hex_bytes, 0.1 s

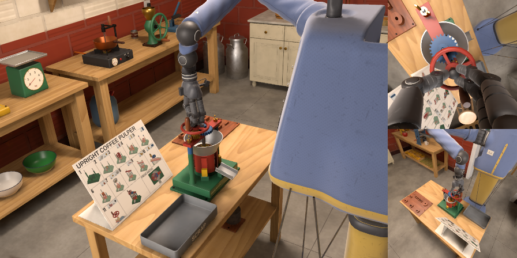R -47 736 1458, 3 100 -2, 45 -3 -89, 12, tips 0 -18 175, 15 17 178, -15 15 177. Base. Camera 1057, -3 47 88, 100 6 0

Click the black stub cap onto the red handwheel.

800800800800800800E5A8007E77FF80081B7FE80081A7FE800800800
